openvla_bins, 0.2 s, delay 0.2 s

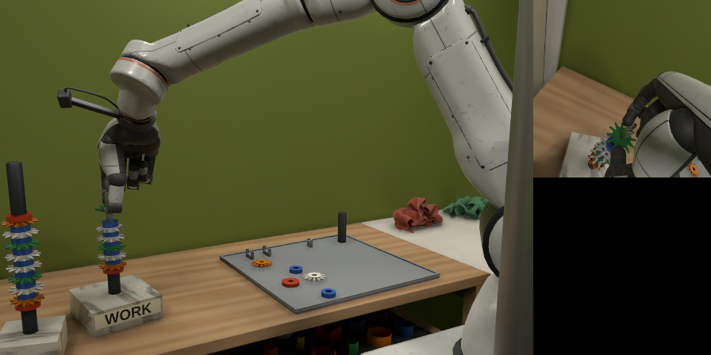R -290 61 981, -13 98 16, -34 -20 92, 21, tips 24 37 155, 24 97 157, 9 63 96, -14 58 86, -30 57 77. Base. Camera 448, -1 -98 -19

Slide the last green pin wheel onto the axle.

128 133 129 128 128 128 12 128 128 128 128 128 128 128 128 128 128 128 128 128 128 128 128 128 128
